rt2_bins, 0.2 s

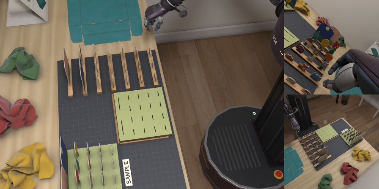R 528 -226 192, 6 0 -100, 100 -1 6, 6, tips 12 26 105, 13 52 105, 5 37 62, -8 34 55, -18 33 50. Base. Camera 727 744 1206, -9 -55 -83, -99 16 0

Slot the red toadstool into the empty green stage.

0 127 124 108 128 127 128 236 128 128 128 128 128 128 128 128 128 128 128 128 128 128 128 128 128 128
